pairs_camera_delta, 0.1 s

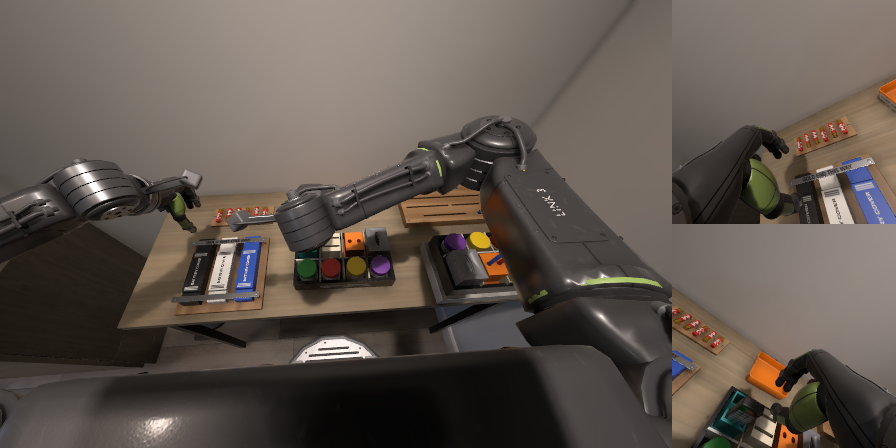R -58 -13 518, 0 42 91, -3 -90 42, 22, tips 15 28 124, 24 65 125, 7 65 125, -10 40 65, -22 40 58. L -334 -21 520, -1 56 83, 31 79 -53, 57, tips 15 -10 124, 24 -83 126, 7 -83 125, -10 -41 66, -22 -39 60. Base. Head -3 56. Camera 621, 0 -56 -83

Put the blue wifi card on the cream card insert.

R: position x=+44 y=-23 z=+14 rotation rx=-1.1 ry=+0.0 rz=+0.0 grip=-1 thumb thumb_x=+0 thumb_y=+0 thumb_z=+0 index index_x=+0 index_y=+0 index_z=+0 middle middle_x=+0 middle_y=+0 middle_z=+0 ring ring_x=+0 ring_y=+0 ring_z=+1 little little_x=+0 little_y=+0 little_z=+0 | L: position x=+1 y=+0 z=+0 rotation rx=+0.0 ry=-0.1 rz=+0.1 thumb thumb_x=+0 thumb_y=+0 thumb_z=+0 index index_x=+0 index_y=+0 index_z=+0 middle middle_x=+0 middle_y=+0 middle_z=+0 little little_x=+0 little_y=+0 little_z=+0 | head pan=+0.0 tilt=-0.1
